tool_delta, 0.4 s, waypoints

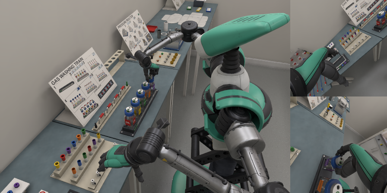R 14 782 1182, -1 100 -1, 54 1 84, 40, tips 6 20 123, 26 73 125, 8 76 125, -10 43 56, -22 42 51. L -74 610 415, 1 100 0, 86 -1 -50, 96, tips 15 12 123, 21 -106 124, 4 -106 125, -13 -107 122, -28 -104 102. Base. Camera 908, -1 62 79, 100 2 0

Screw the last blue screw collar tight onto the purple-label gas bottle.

R499500500501500487486t521531491i496485497m498482495r500500500l500500500 L500501499500500500500 B500500500
